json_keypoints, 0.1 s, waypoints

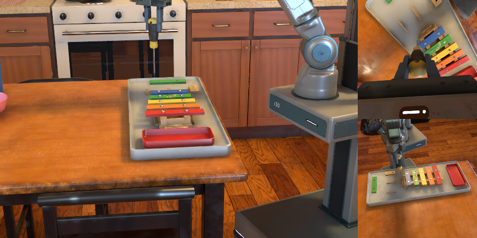R 578 -215 279, 0 -1 -100, -59 81 -1, 31. Camera 1243 1421 630, -39 -85 -36, -91 42 -1
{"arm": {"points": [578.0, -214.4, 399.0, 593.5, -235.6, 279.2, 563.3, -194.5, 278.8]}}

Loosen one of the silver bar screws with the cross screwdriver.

{"arm": {"points": [556.3, -165.1, 403.9, 559.8, -174.8, 283.9, 554.7, -155.5, 283.9]}}
